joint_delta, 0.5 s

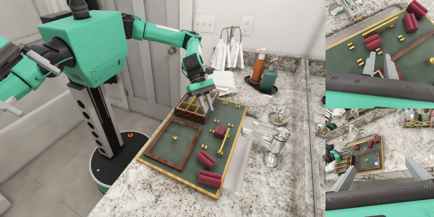R joints -6 75 60 130 -79 92 38, 403 -437 405, 71 27 -65, 9 -95 -31, 110. L joints 72 30 -77 102 -130 61 34, 670 4 111, 54 -41 -74, -65 -76 -5, 20. Torso joints 680. Base. Camera 822 -574 599, -43 65 -63, 86 50 -7

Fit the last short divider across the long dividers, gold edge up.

L533443501329748441135500 B500500500
